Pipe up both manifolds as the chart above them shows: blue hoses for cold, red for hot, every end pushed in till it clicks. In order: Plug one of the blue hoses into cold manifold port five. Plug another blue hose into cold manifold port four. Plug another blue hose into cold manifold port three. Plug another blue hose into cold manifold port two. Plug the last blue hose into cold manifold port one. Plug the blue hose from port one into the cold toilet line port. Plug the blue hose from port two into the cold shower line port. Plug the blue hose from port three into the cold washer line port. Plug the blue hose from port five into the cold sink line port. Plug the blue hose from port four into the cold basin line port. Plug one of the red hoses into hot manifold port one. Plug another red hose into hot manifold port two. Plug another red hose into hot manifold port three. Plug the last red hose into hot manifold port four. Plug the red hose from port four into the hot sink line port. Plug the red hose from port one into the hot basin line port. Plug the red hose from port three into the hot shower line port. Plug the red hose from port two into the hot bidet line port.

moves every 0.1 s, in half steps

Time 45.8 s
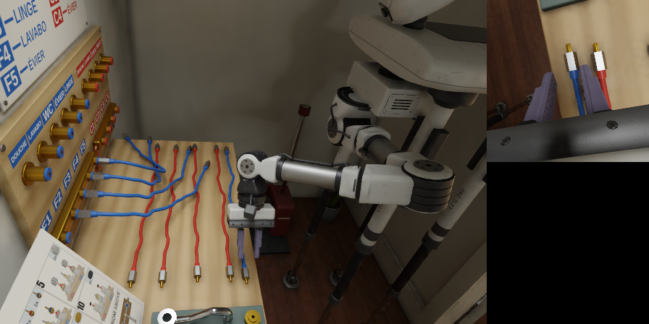C537 R526666373506588453401500488029e605593369

hold
hold
hold
R498516492
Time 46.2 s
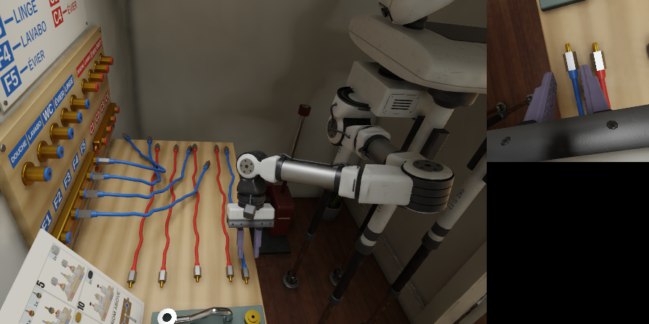C537 R526666373506588453401500488029e605593369

R497532484
R498546481500498500500
R499546480e494522496
R500540482
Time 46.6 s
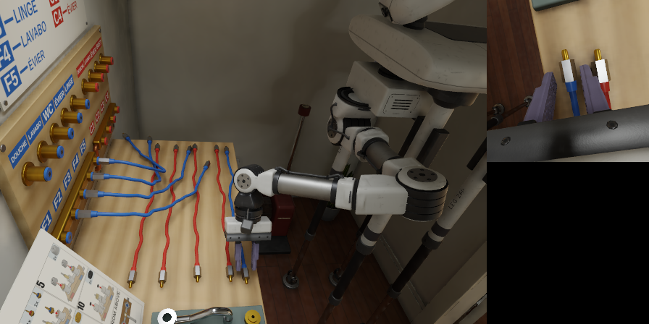C537 R525675369506588454401500487029e604598368

R502532486500500500471
R501518493
hold
hold
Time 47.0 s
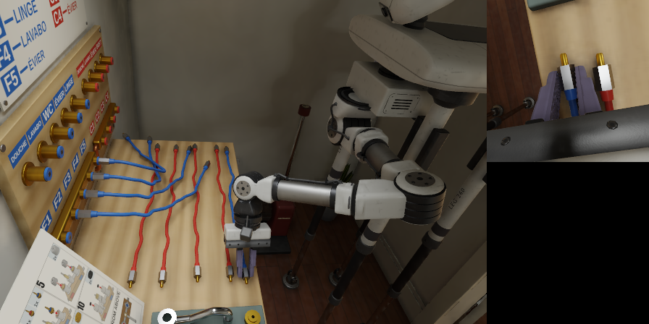C537 R525678368506588454401500487018e604600367

hold
hold
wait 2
R498482505500502500500
R492460511500504500500
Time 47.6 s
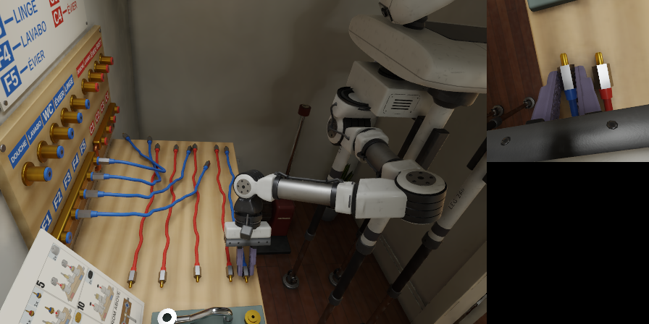C537 R525677369506588454401500488018e604599367

R472434511500518500500e495462507
R449422509500532500500e486456509
R426424498500548500500e484464508
R412434489500558500500e483476506
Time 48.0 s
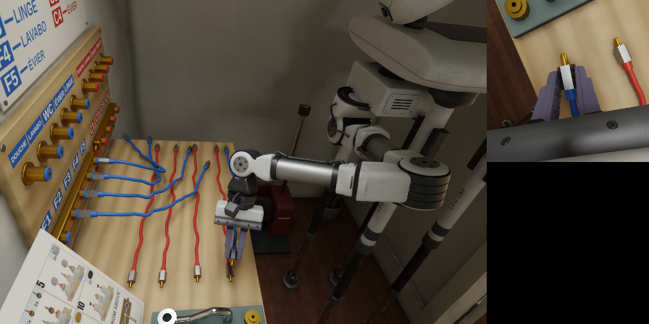C537 R513661369494588454401500514018e602592369

R408440485500562500500e482486504
R407442483500562500500e481490502
R405446484500562500500e476498501
R402452485500562500500e469502500
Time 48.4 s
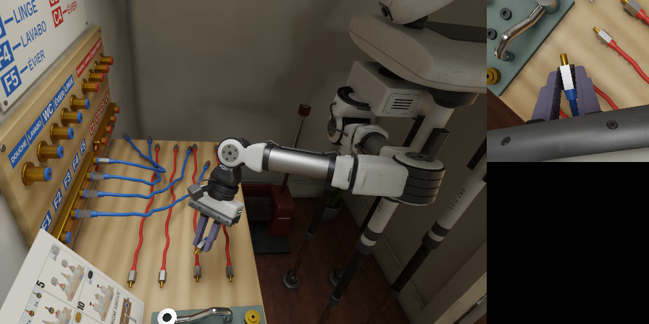C537 R494649366475589461417500555018e598589369

R398460487500562500500e460510500
R394466487500562500500e451518499
R392472488500562500500e440526500
R389478487500562500500e428530504
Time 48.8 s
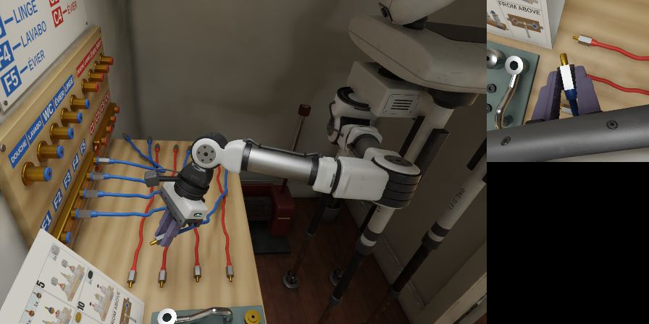C537 R472643363461589476448500586018e587593369

R386482489498562501500e416530510
R386486489498560501500e406534517
R393492490500546500500e401530526
R404500491500530500500e405520533
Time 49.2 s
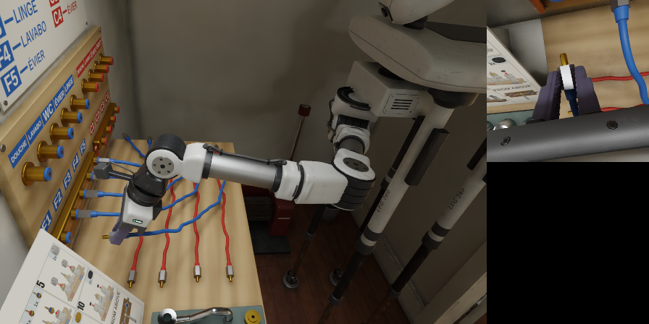C537 R449640360455589493483500599018e568599372

R429506495500516500500
R454506496
R479504497
hold
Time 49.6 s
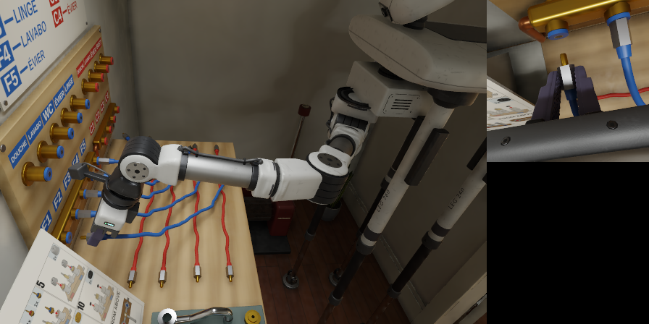C537 R440641360454589495488500599018e556601377

hold
R500500500
hold
R498500501
R486500498
